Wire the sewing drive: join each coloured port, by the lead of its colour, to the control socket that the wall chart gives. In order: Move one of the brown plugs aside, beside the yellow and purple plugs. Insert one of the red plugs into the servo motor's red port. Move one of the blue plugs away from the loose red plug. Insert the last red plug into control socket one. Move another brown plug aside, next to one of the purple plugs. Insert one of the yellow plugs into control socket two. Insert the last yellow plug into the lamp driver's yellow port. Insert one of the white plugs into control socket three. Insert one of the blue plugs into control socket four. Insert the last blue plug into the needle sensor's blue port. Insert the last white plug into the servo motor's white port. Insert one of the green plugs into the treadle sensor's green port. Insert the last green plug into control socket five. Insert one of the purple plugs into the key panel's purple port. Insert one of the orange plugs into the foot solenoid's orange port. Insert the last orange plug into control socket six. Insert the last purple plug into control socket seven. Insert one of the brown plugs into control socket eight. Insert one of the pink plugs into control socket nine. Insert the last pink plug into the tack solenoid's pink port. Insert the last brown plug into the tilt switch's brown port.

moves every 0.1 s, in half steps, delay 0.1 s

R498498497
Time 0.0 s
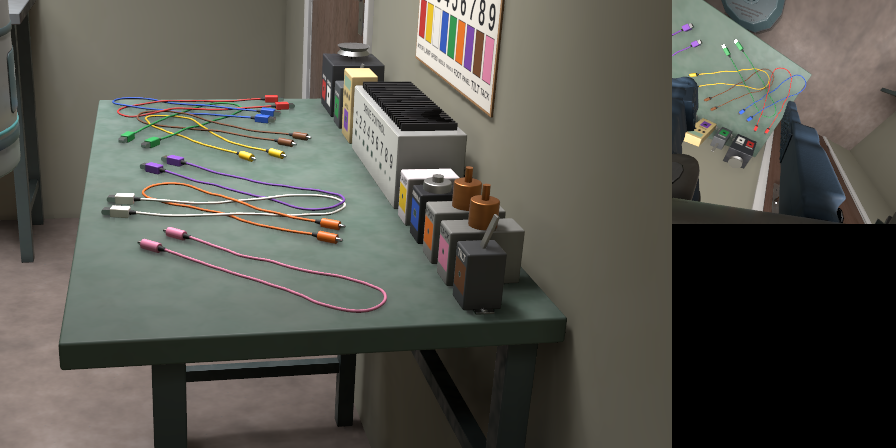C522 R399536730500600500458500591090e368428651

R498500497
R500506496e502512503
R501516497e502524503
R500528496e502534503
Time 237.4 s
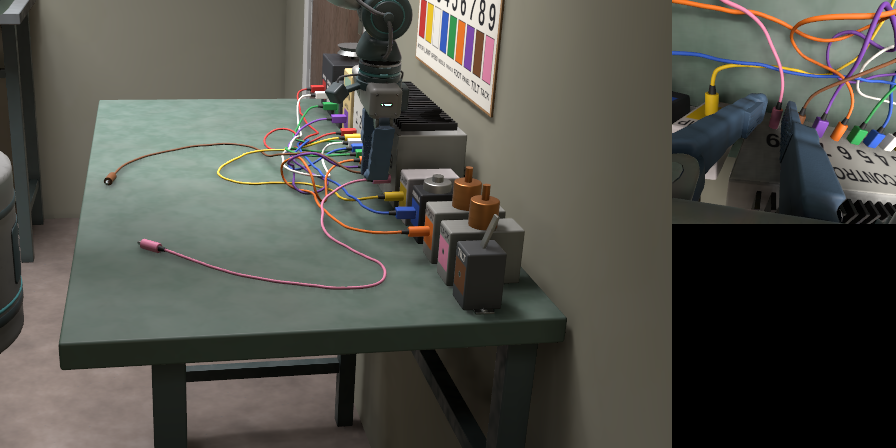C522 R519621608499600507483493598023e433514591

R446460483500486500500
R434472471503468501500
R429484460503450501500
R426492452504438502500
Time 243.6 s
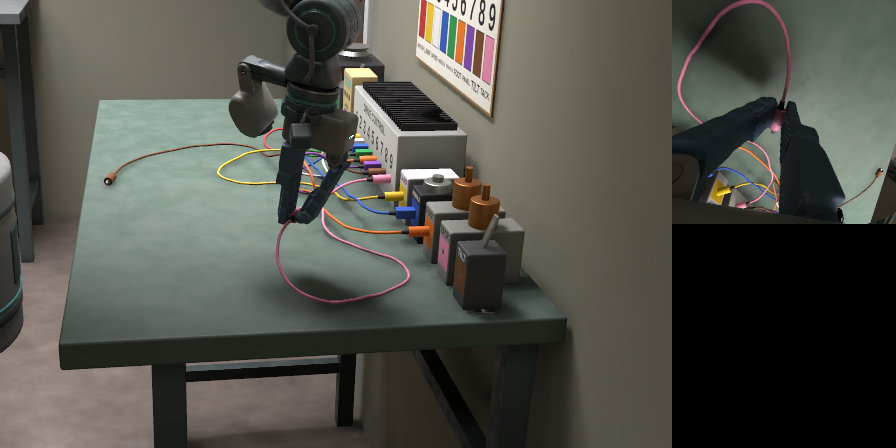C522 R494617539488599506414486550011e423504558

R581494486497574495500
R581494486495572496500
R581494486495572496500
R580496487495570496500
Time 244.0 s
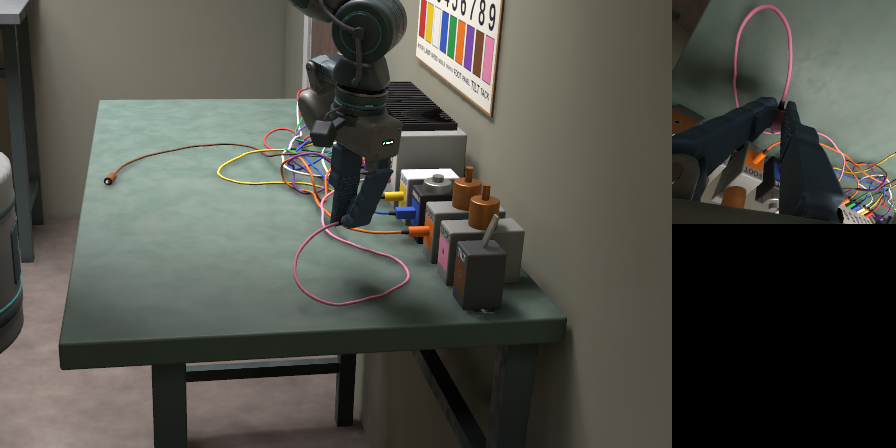C522 R510616536493599508446490583011e429512556

R573512491497558495500
R564528496497542495500
R549538502498522497500
R535540506499508498500
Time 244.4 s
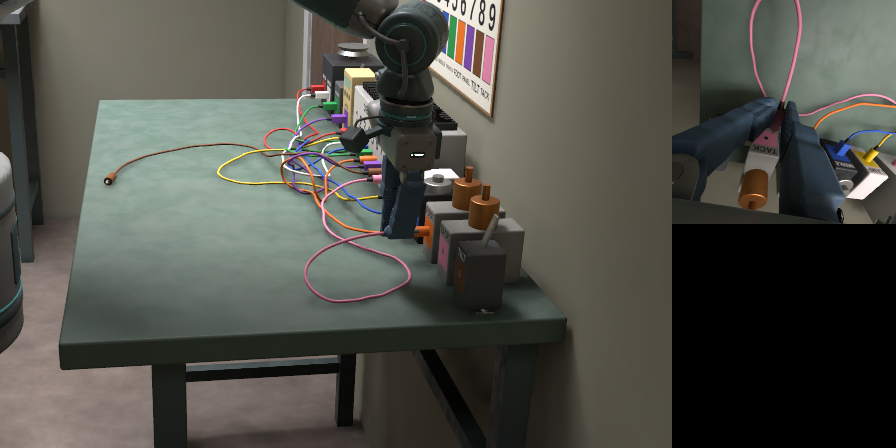C522 R526621534498600507481493598011e439528554

R520530506499502498500
R509516503
hold
hold
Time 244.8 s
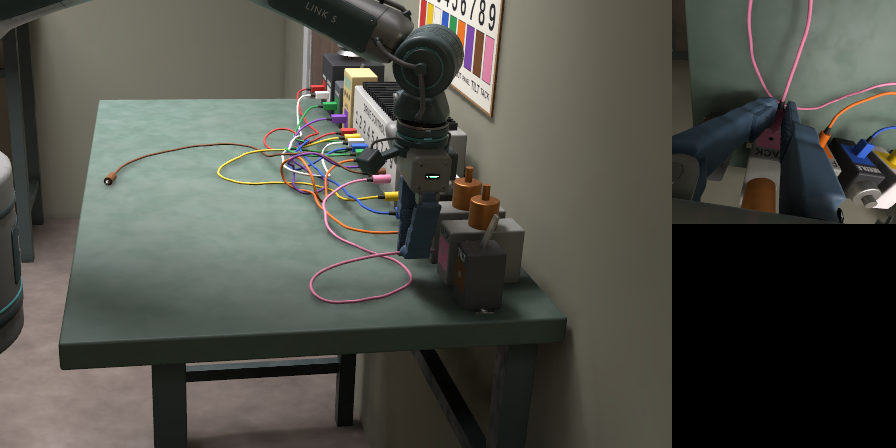C522 R529626535499600507482493598011e441534555

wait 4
R502498503
R508498505
R512498504
R512496504
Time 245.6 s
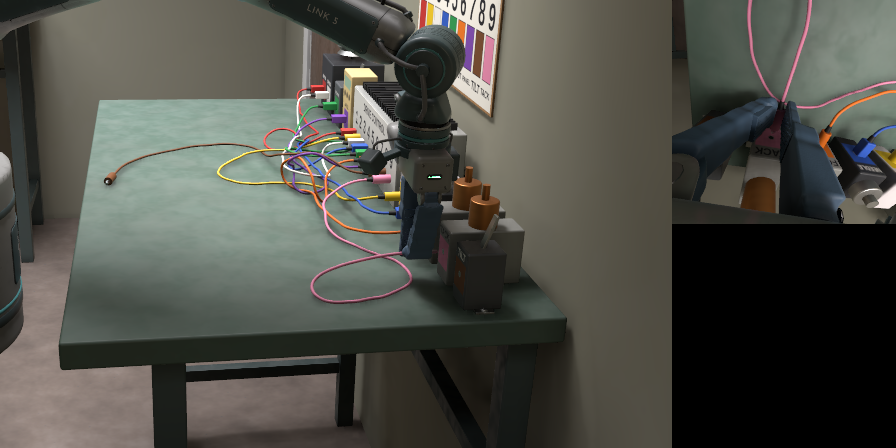C522 R530626535499600507482493598011e442535555

R512494504
R510496505
R512496504
R515496505
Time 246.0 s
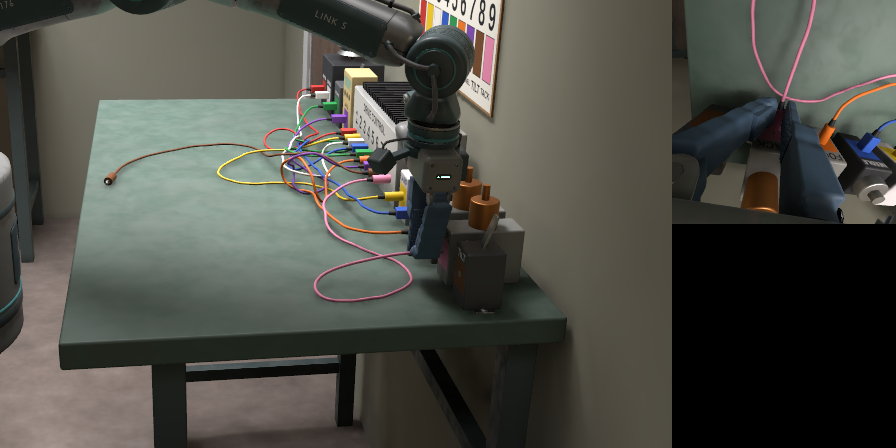C522 R533626536498600507482493598011e444541555

R518496505
R520494506
R515494505
hold
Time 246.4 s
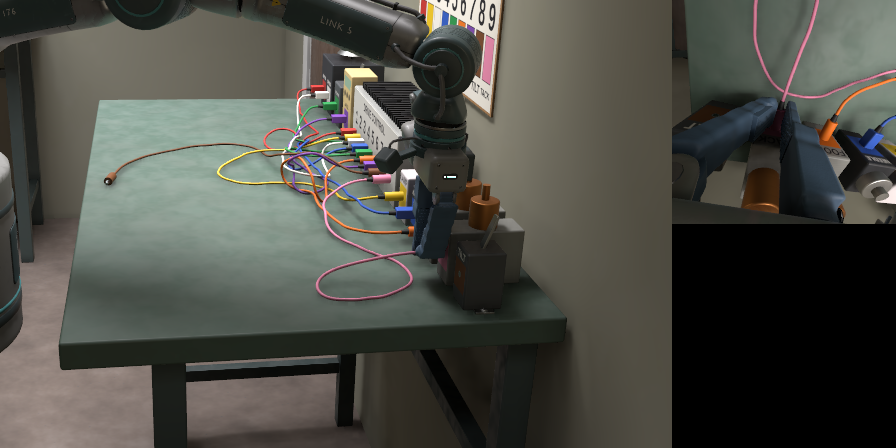C522 R534626536497600507482493598011e446545555

R504496502
R497498502
R494498502
hold
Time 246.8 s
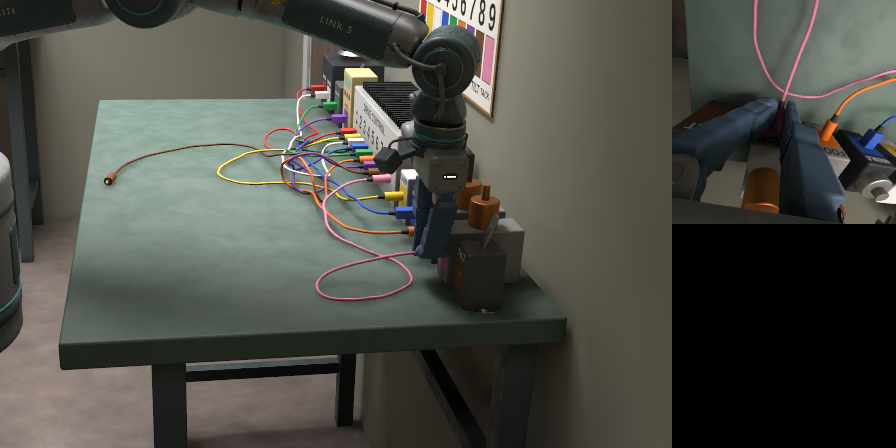C522 R534626536498600507482493598010e445543555

hold
R495496503500500500512
hold
hold
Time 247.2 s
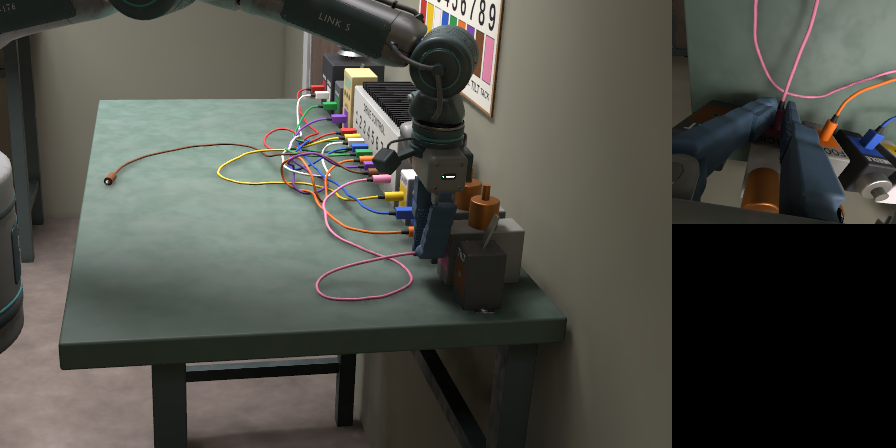C522 R534626536499600506482493598011e444541555

R496496500
hold
R494486499
R491474501
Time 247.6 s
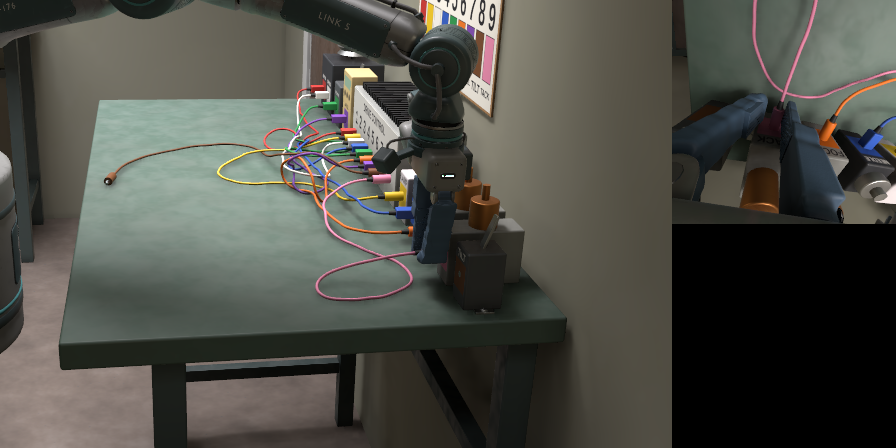C522 R534626536499600507482493598023e444540555

R483458499
R474448500
R455450508502506499500
R437460524503514501500
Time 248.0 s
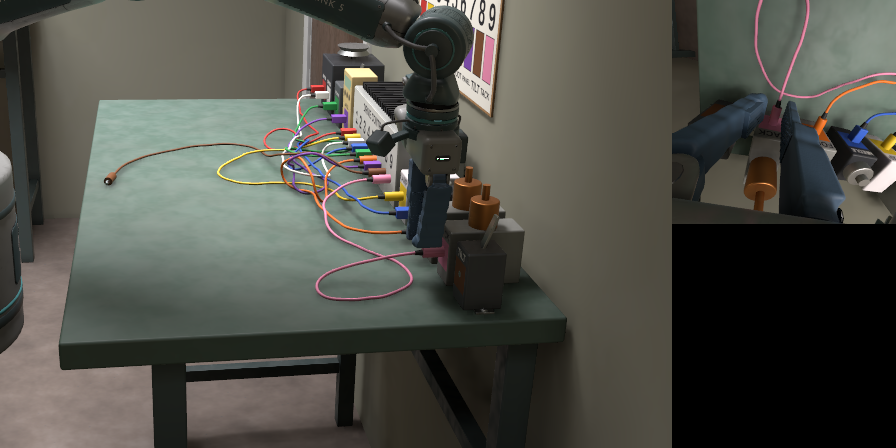C522 R531619536499600507482493598023e442533555

R427474552503528501500
R425484582503540501500
R424492604504546500500
R424496611506550501500
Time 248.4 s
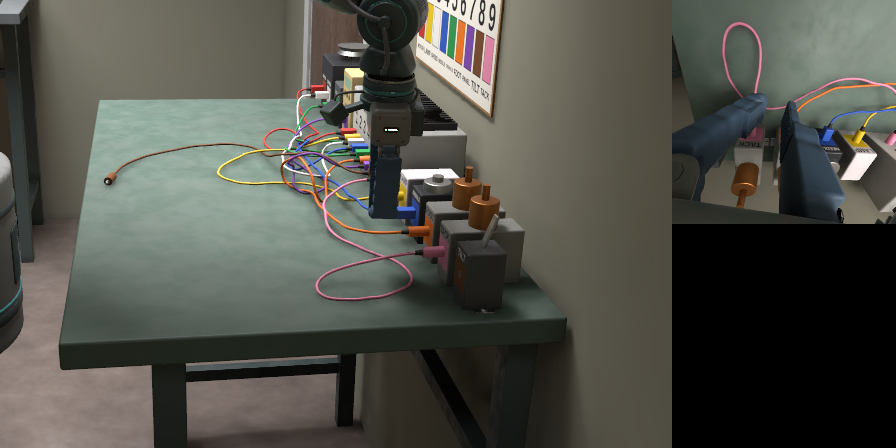C522 R516614548501600509505491599023e428508563

R425496613506552501500
R428496613506552498500
R426496614506552498500
R425496613506552498500
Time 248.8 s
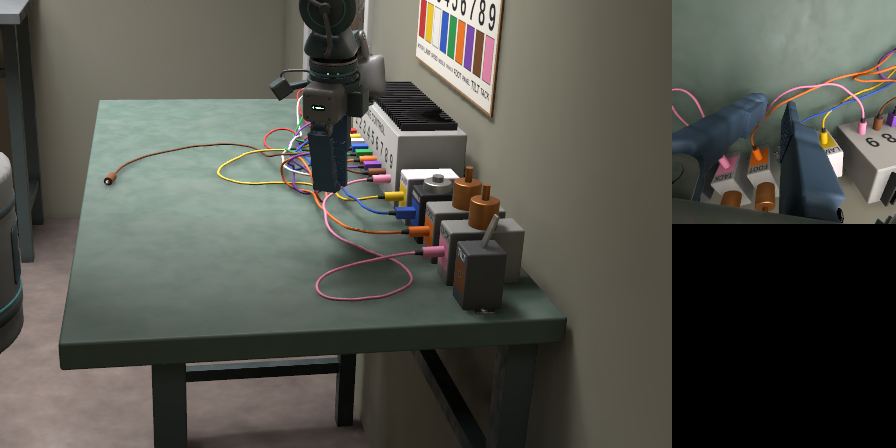C522 R502613569505599511537488592023e419497571

R427496612506552498500
R427496612506552498500
R428496613505554497500
R428496613505554497500
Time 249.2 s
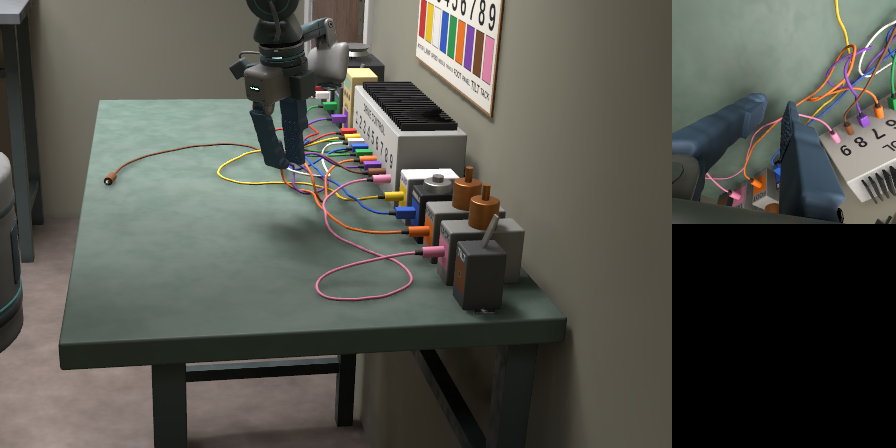C522 R485613596512599511572483568023e404486584

R427496612505552497500
R426496610503552498500
R429496611502552496500
R429496611502552496500
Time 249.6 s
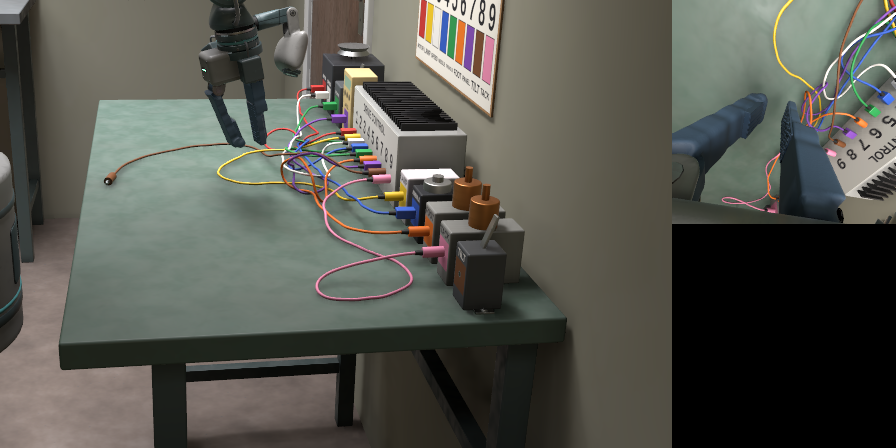C522 R470613619519598507591480536023e393481595

R431496607502552496500
R435496599502548496500
R451496575502536496500
R467498548502524499500
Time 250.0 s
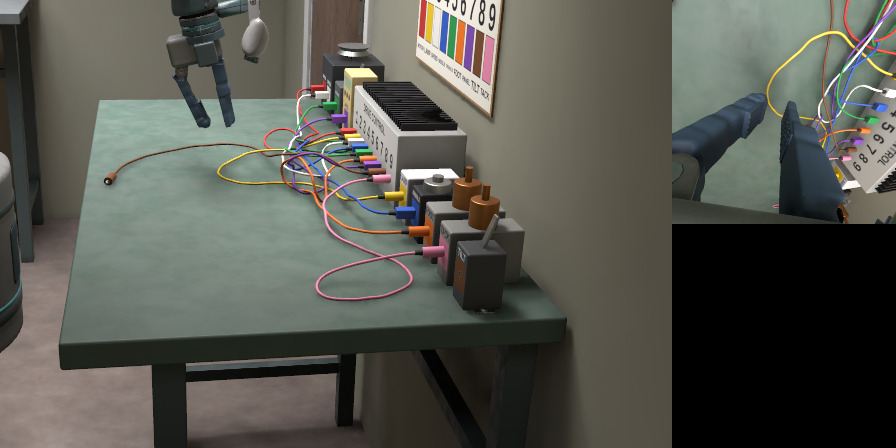C522 R456612641524597500597476502023e386481604

R484498520503514501500
hold
hold
R499498498
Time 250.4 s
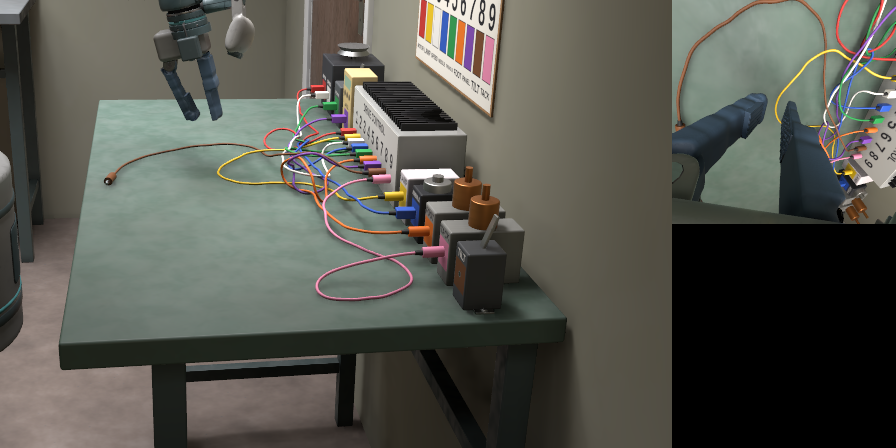C522 R453613645524597498597476494023e385481606

hold
B497500500
B488499500
B481498500
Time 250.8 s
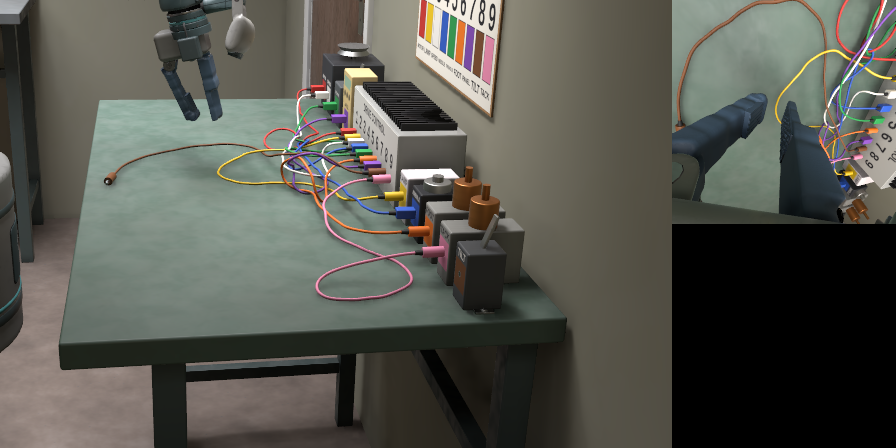C522 R453613645524597498597476494023e384481605

B482498500
hold
hold
B499500500
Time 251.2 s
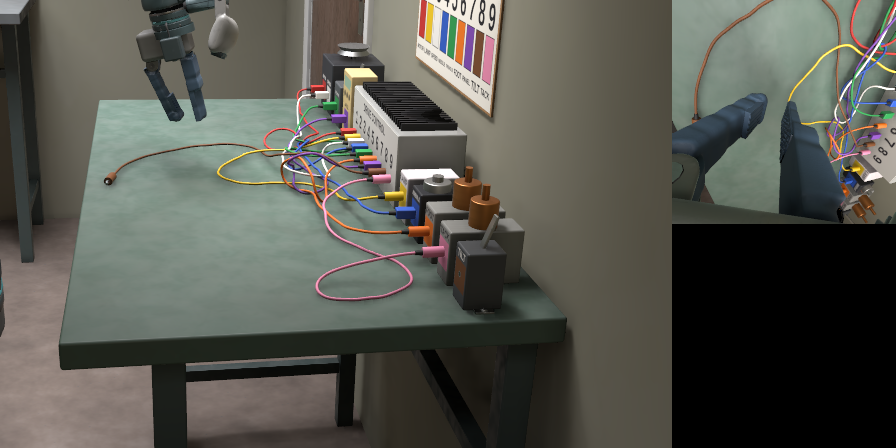C522 R447612641524597499597476494023e380481602

B497500500
B496499500
B496499500
B495499500
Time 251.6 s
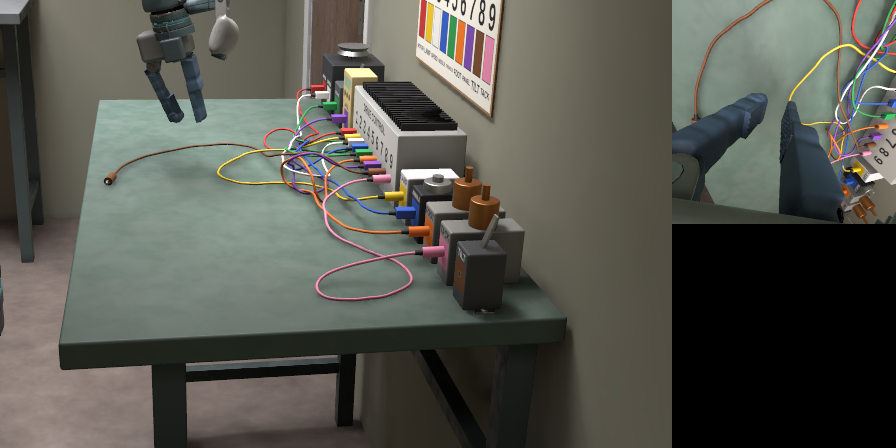C522 R447612641524597499597476494023e378481601

B494500500
B493499500
B492499500
B491499500
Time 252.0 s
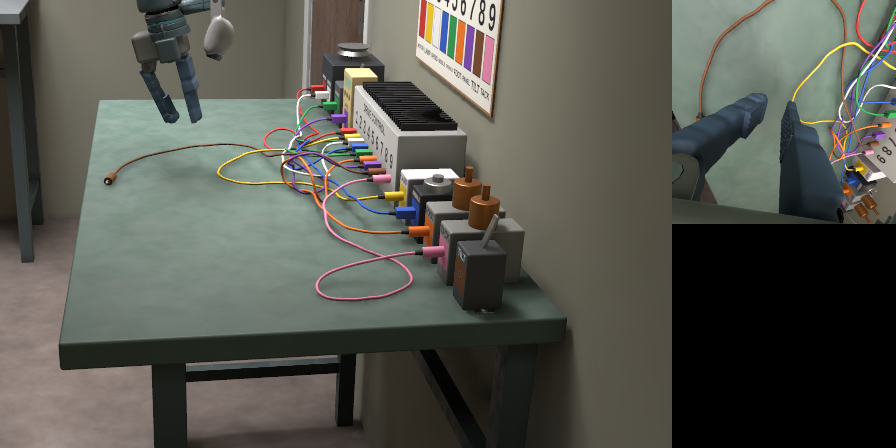C522 R445613640524597498597476494023e377481600

B491499500
B491499501
B490499501
B489499500
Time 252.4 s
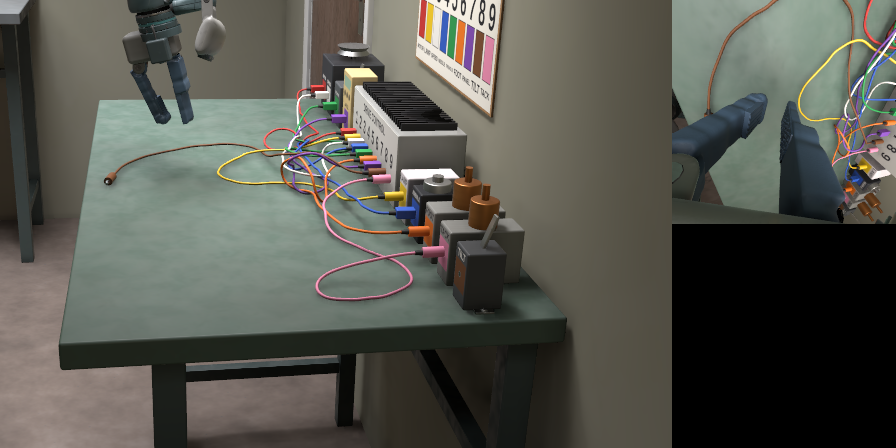C522 R441613638524597499597476494023e373481598

B489499500
B489499500
B489499500
B489499500
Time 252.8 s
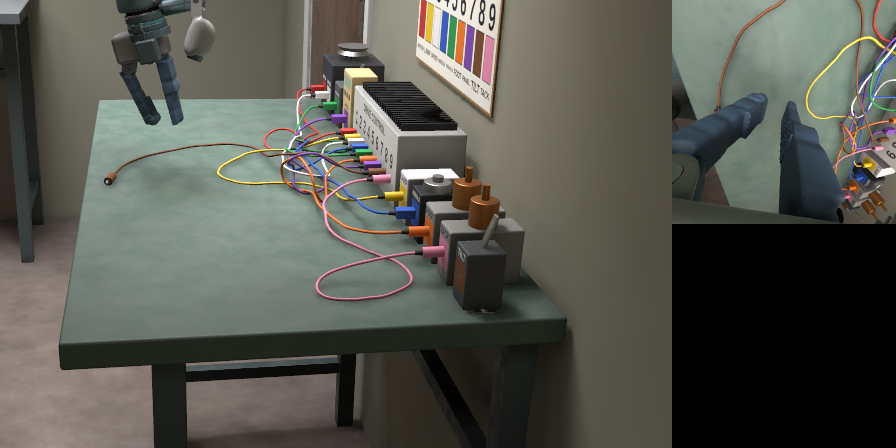C522 R437613635524597499597476494023e369481596

B489499500
B489498500
B489498500
B490499500
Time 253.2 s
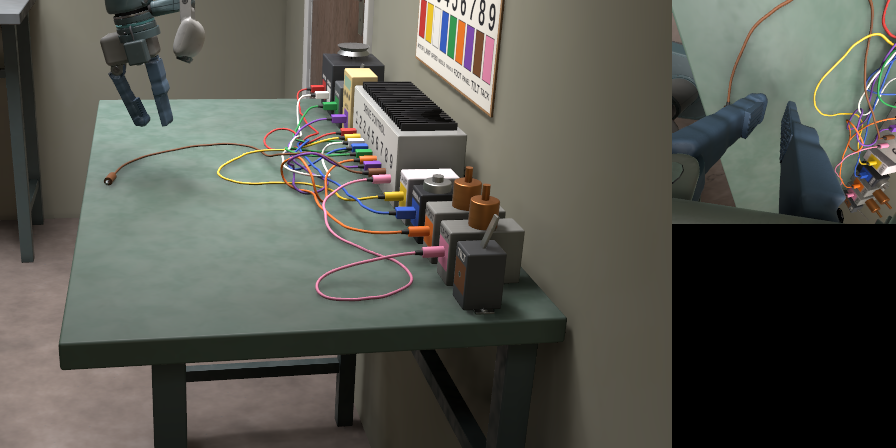C522 R433613633524597499597476494023e365481593

B490499500
B490499500
B491499500
B492499500
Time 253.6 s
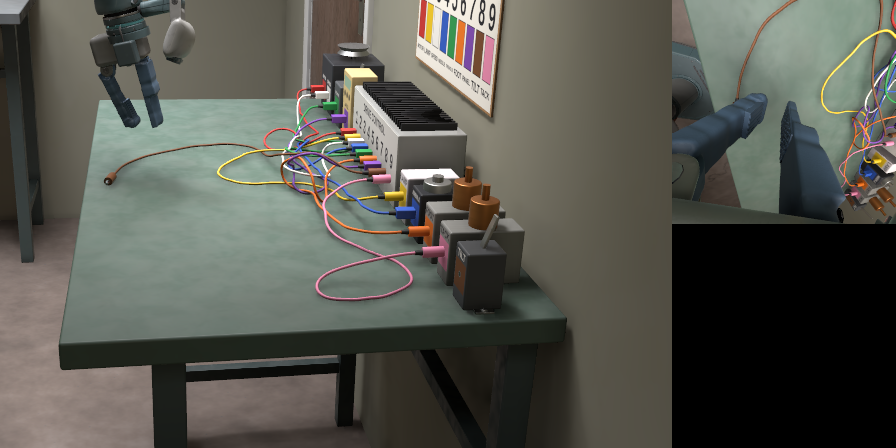C522 R430613631524597499597476494023e362481591

B492499500
B493499500
B494500500
B494500500
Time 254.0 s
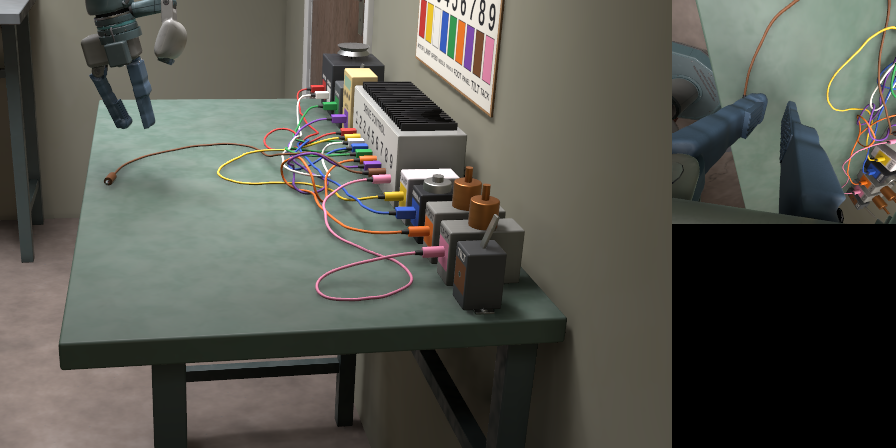C522 R427612629524597499597476494023e359481589

B495500500
B496499500
B497499500
hold
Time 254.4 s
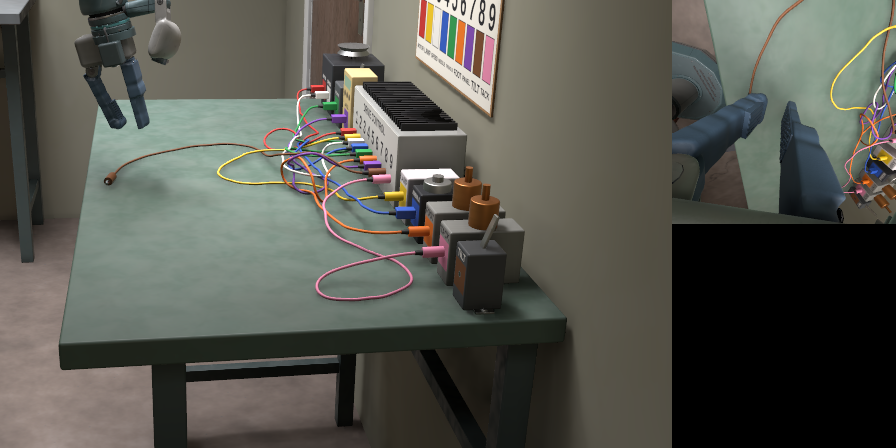C522 R425613628524597499597476494023e357481588

hold
hold
hold
hold
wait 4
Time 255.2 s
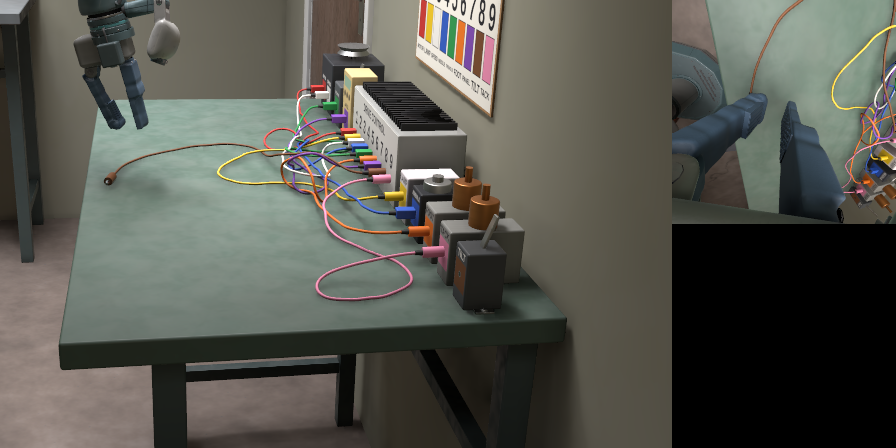C522 R425613628524597499597476494023e357481588

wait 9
R487498492
R472498482
R454496473
R443496468
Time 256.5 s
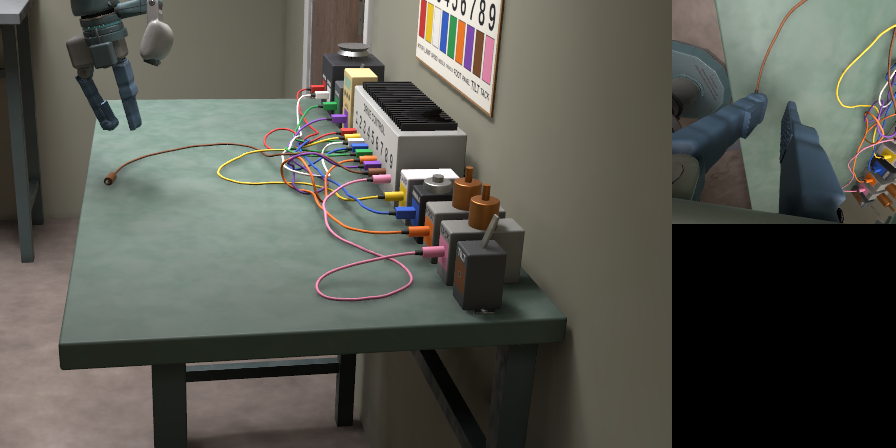C522 R420613625524597499597476494023e354479586

R449498469
R463500476
R482500488
R492498495
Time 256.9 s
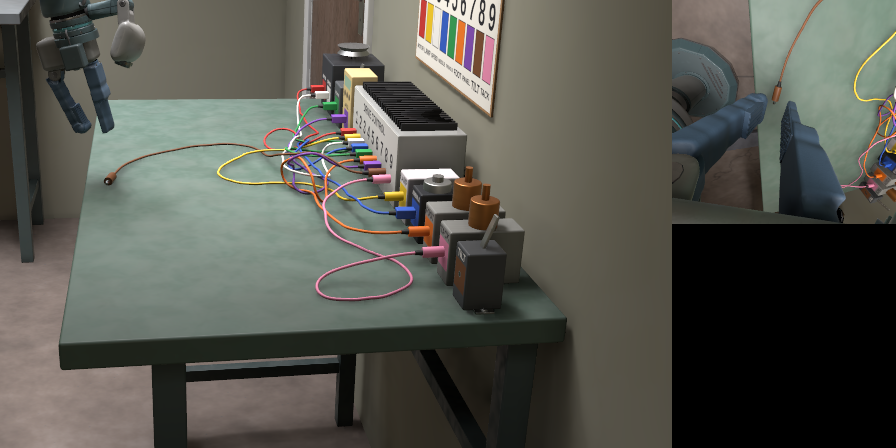C522 R412613620524597499597476494023e349477583

hold
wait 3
R501498497
R501498494
hold
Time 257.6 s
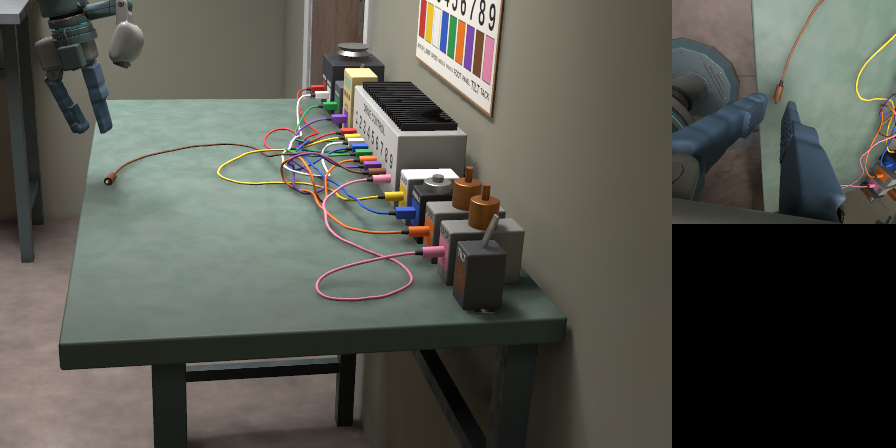C522 R412613620524597499597476494023e349477583

hold
hold
R503510501
R508526502
R514550503
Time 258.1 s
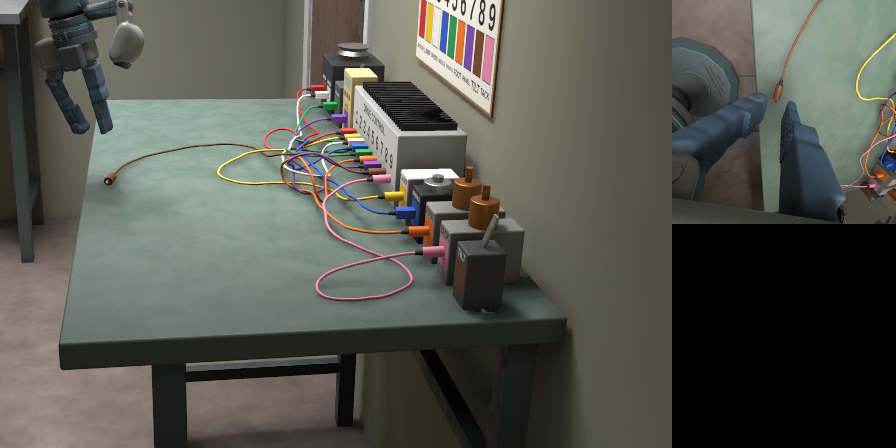C522 R413614620524597498597476494023e351478584

R518564505500498500500
R518568505
R514560503
R507544500
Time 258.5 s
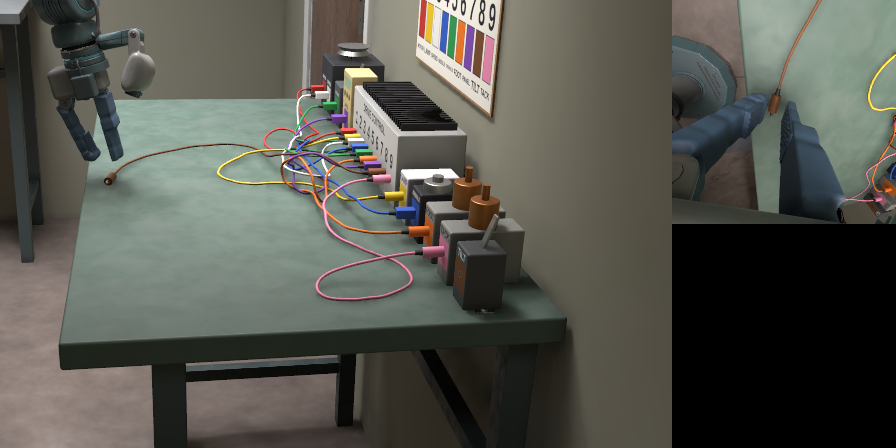C522 R417628621524597498597476495023e363484592

R500530500
R497518499
R496510498
R499504498
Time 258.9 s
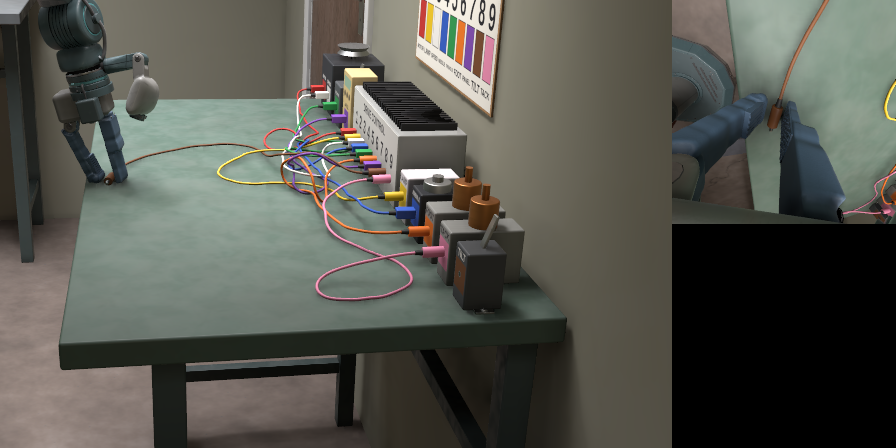C522 R417634621524597499597476495022e366487595

R499504498500500500479
hold
hold
hold
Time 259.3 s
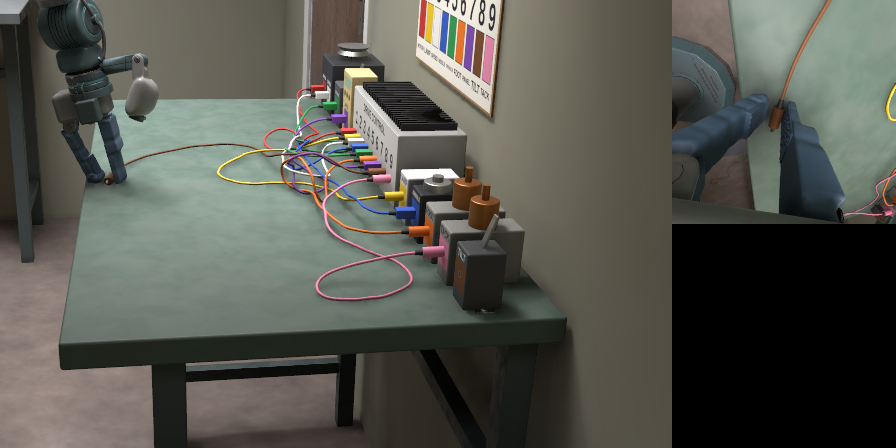C522 R417634621523597499597477495018e366487595

hold
hold
hold
hold
R502490499
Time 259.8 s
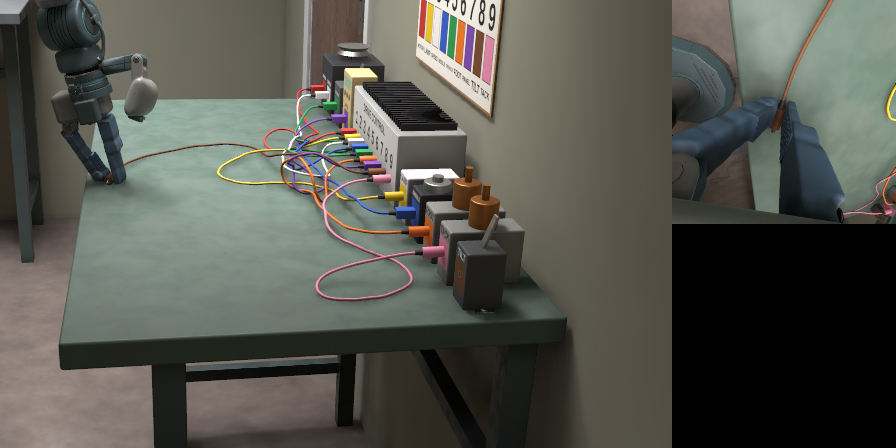C522 R417634621524597499597476495011e366487595

R502476499
R501452494
R502436489500496500500
R515436471500486500500
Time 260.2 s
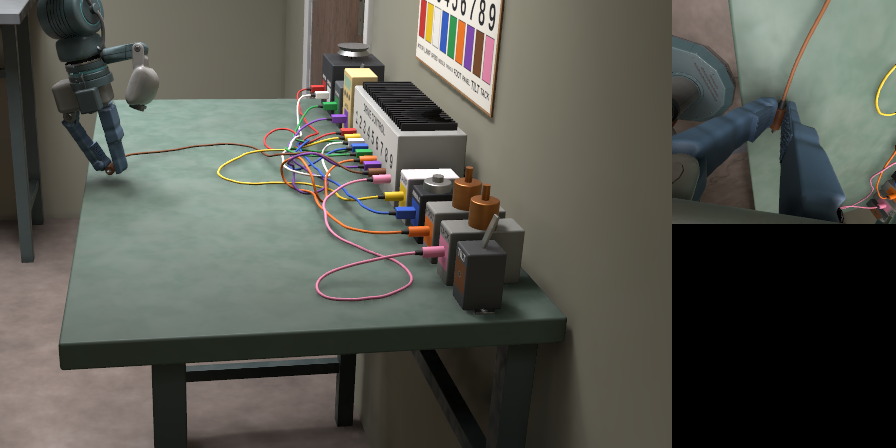C522 R418626620524597499597476496011e360483590

R528450451501476502500
R544470428499466503500
R553484413499458503500
R558492405498454504500
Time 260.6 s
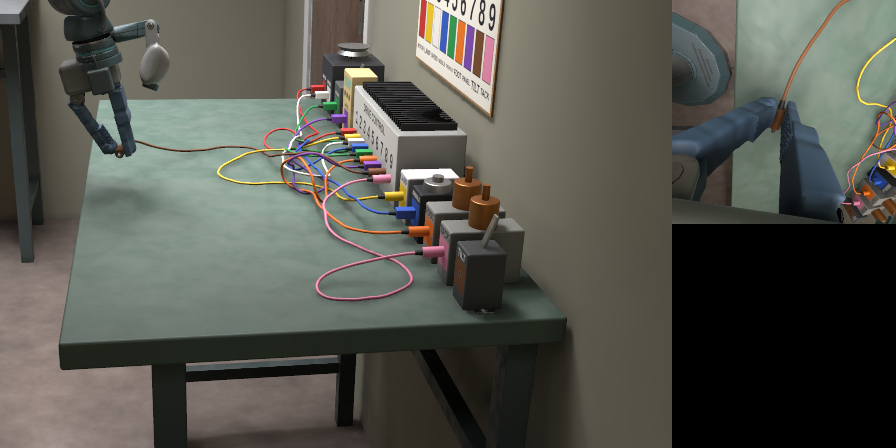C522 R426619607521598505596478518011e360480579

R560494402498452504500
R561494399497450502500
R561494396497450502500
R560492394495450503500
